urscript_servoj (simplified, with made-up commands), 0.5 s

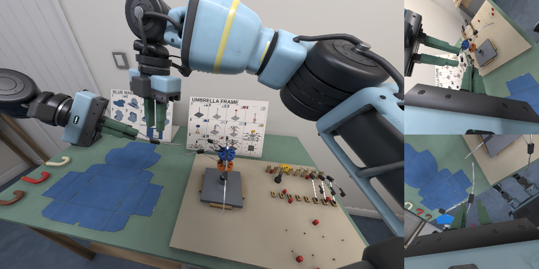R joints 137 6 -87 67 -61 96 109, 500 36 1175, -8 18 -98, -69 -72 -7, 24. L joints -44 131 77 100 150 -53 49, 500 97 1154, -2 -84 -54, -27 53 -81, 3. Torso joints 430. Base. Head -12 36. Camera 187 -18 1356, 79 -17 -59, -21 -98 0
right: servoj([2.3978, 0.0985, -1.5191, 1.1670, -1.0721, 1.6824, 1.9076])
right: rq_move(199)
left: servoj([-0.7601, 2.2831, 1.3468, 1.7375, 2.6228, -0.9237, 0.8483])
left: rq_move(247)
set_torso([0.430])
set_base([0.000, 0.000, 0.0000])
set_head([-0.2125, 0.6256])

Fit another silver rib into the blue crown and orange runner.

right: servoj([2.5429, -0.0033, -1.6213, 1.3896, -1.3328, 1.6844, 1.6363])
left: servoj([-0.7626, 2.2831, 1.3462, 1.7375, 2.6228, -0.9226, 0.8467])
left: rq_move(255)
set_base([0.000, 0.000, 0.0001])
